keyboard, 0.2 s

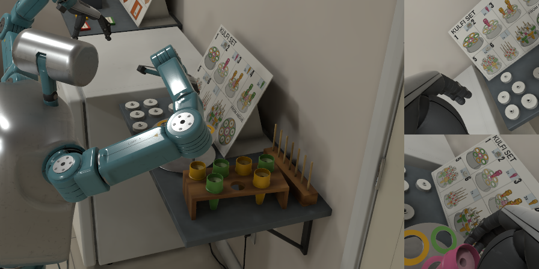R -28 882 1554, 0 100 0, 56 0 83, 36, tips 15 21 124, 21 72 125, 4 72 125. L -334 781 1800, 0 100 0, -88 0 -48, 96, tips 15 12 123, 21 -106 124, 4 -106 125. Base. Camera 1055, 2 53 85, 100 -3 0

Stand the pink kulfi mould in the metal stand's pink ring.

R> f28 x15
